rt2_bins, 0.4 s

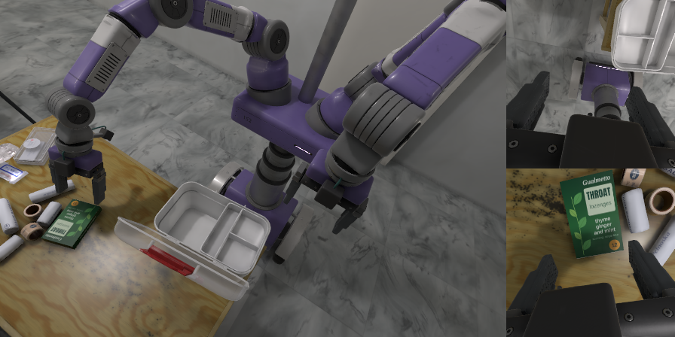R 627 -309 86, 30 10 -95, 31 -95 -1, 87. L 461 189 297, 0 0 -100, 0 -100 0, 94. Camera 776 149 695, -62 -20 -76, -50 84 20

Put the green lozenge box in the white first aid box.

0 133 126 122 128 126 129 19 128 128 128 128 128 128 0
